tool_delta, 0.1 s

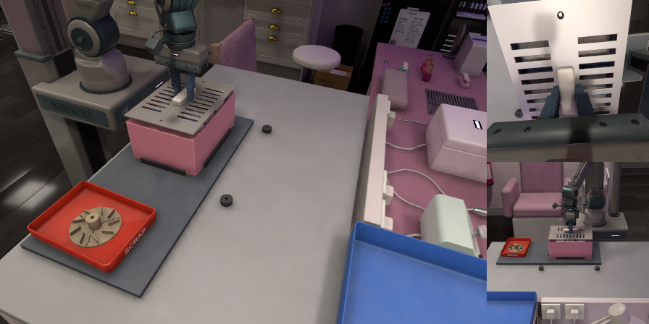R -125 385 690, -1 100 0, -93 -1 36, 23. Base. Camera 1399, 3 65 76, 100 -5 0

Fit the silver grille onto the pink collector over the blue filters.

R500500500500500500477 B500500500
